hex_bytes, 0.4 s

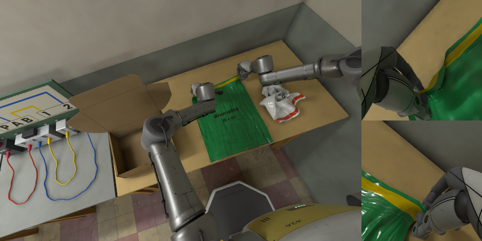R 270 852 670, 0 100 0, -35 0 94, 0, tips 19 48 120, 19 59 123, 7 48 70, -11 45 63. L -4 852 544, -15 99 -4, 25 0 -97, 0, tips 19 -45 120, 19 -59 123, 7 -48 70, -11 -46 62. Base. Camera 1693, -11 90 42, 99 12 0

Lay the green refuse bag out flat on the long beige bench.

7FB862806800800800C0E7DA6B88257D59238318017EA86F8017F88408047AF80E800800800C307DF91D8327D36E083F7F480F864801819847800800800
